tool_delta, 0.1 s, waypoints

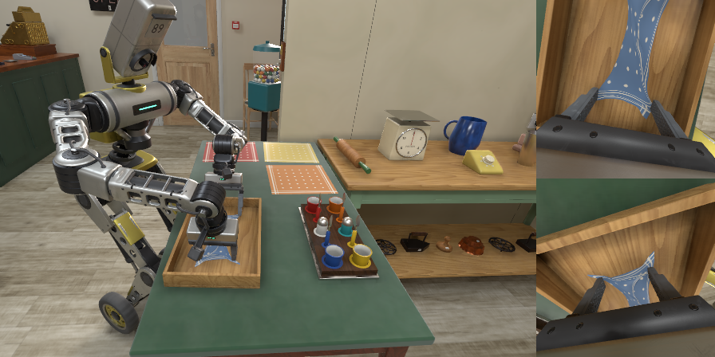R -107 521 570, 1 96 28, -100 0 2, 75. L -117 521 763, 0 95 -31, -100 0 -1, 92. Base. Camera 543, 2 46 89, 100 -4 0

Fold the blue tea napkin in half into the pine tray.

R505502506497501496503 L492499515499498499501 B501500500
